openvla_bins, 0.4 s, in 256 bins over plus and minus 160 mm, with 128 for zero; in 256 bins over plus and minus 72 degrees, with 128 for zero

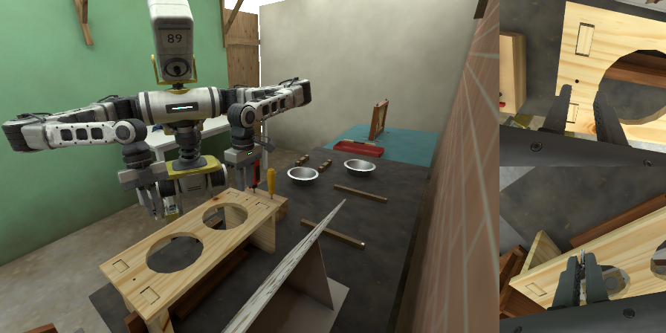R -253 114 619, 19 96 20, 80 -27 53, 8. L -13 54 711, 4 91 41, -65 33 -68, 28. Base. Camera 561, -4 -91 -40

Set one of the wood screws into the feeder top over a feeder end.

127 151 57 129 141 134 0 128 128 128 128 128 128 64 128 128 128
